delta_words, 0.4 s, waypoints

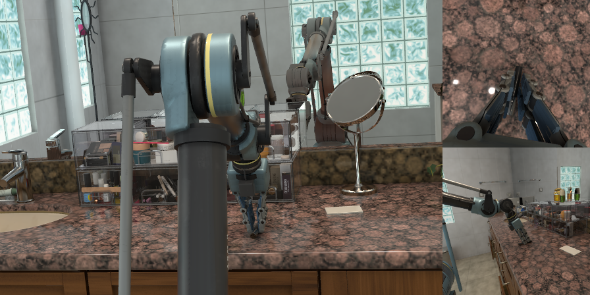R 45 453 1642, 8 90 42, 98 1 -21, 13. Camera 484, -1 17 99, 100 8 0

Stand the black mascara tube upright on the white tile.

R right 21 up 48 away 19 tipnear 9 ccw 12 tipright 11 close 5
